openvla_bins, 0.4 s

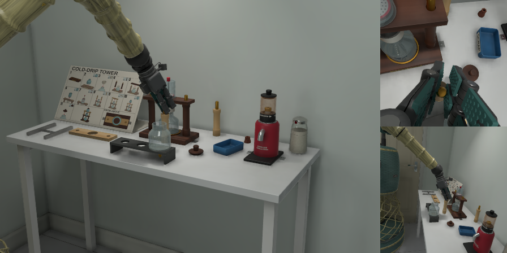R -84 -77 1798, 43 74 51, 54 25 -81, 12. Camera 631, 0 -96 -30

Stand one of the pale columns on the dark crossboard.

127 56 107 128 119 125 0
